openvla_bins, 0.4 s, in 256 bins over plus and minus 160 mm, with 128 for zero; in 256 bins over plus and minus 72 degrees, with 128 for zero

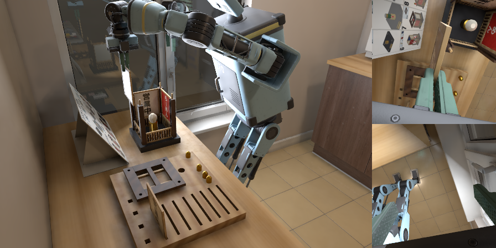R -88 -446 1628, 1 87 49, -31 -46 83, 110. L -240 -221 1115, 2 87 49, 91 -22 36, 5. Base. Camera 757, -1 -87 -49

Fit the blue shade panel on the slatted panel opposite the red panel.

128 128 128 128 128 128 255 124 121 134 128 128 128 0 128 128 128
